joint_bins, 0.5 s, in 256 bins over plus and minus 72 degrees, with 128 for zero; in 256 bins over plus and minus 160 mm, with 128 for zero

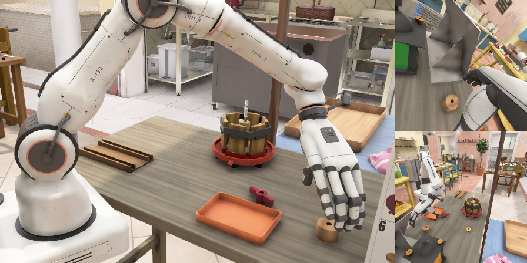R joints 19 31 91 -62 77 88, 590 -323 92, 0 2 -100, -33 -94 -2, 136, tips 22 -27 169, 30 160 170, 6 161 171, -18 161 166, -39 155 141. Torso joints 461. Base. Camera -152 -791 589, 56 74 -37, 80 -59 2

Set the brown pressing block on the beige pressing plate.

130 133 128 128 124 131 255 128 128 128 128 128 128 128 128 128 128 128 128 128 128 128 128 128 128 128
